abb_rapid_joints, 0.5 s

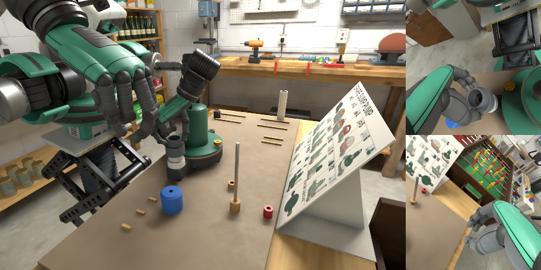R joints 101 68 -52 97 80 -93 20, 540 -354 1125, 0 0 -100, 100 8 0, 16, tips 15 32 124, 24 63 125, 6 62 125, -10 40 66, -22 39 59. L joints 102 5 -80 70 120 -99 -79, 433 -84 965, 4 10 -99, 87 49 8, 39, tips 12 -19 124, 23 -73 125, 5 -72 125, -10 -41 57, -22 -41 52. Torso joints 191. Base. Camera 757 -577 1254, -38 81 -43, 91 42 -3
T_ROB_R: MoveAbsJ [100.6,68.0,-52.3,96.7,79.5,-92.6,20.5], vmax, fine, tool0;
T_ROB_R: g_MoveTo 15.7;
T_ROB_R: Set_thumb [14.9,31.7,124.4];
T_ROB_R: Set_index [23.6,62.8,125.2];
T_ROB_R: Set_middle [6.0,62.0,125.2];
T_ROB_R: Set_ring [-9.8,40.2,65.6];
T_ROB_R: Set_little [-21.6,39.4,59.4];
T_ROB_L: MoveAbsJ [101.6,4.6,-79.6,69.5,119.9,-99.1,-78.9], vmax, fine, tool0;
T_ROB_L: g_MoveTo 38.5;
T_ROB_L: Set_thumb [12.0,-19.1,124.2];
T_ROB_L: Set_index [23.5,-73.3,125.5];
T_ROB_L: Set_middle [4.9,-71.8,125.3];
T_ROB_L: Set_ring [-9.5,-40.6,57.5];
T_ROB_L: Set_little [-21.9,-41.2,52.2];
Set_torso [190.6];
Set_base [0.0,0.0,0.0];

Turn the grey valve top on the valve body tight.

T_ROB_R: g_MoveTo 15.9;
T_ROB_R: Set_thumb [14.8,31.8,124.4];
T_ROB_R: Set_index [23.4,62.9,125.5];
T_ROB_R: Set_middle [6.1,62.0,125.3];
T_ROB_R: Set_ring [-9.8,40.3,65.7];
T_ROB_R: Set_little [-21.1,39.6,58.5];
T_ROB_L: MoveAbsJ [101.7,4.8,-79.7,69.7,119.7,-99.1,-78.6], vmax, fine, tool0;
T_ROB_L: g_MoveTo 48.5;
T_ROB_L: Set_thumb [14.9,-15.2,124.3];
T_ROB_L: Set_index [23.7,-77.9,125.5];
T_ROB_L: Set_middle [5.8,-79.1,125.4];
T_ROB_L: Set_ring [-9.5,-40.9,62.5];
T_ROB_L: Set_little [-21.0,-39.8,56.4];
Set_base [0.2,0.0,0.0];
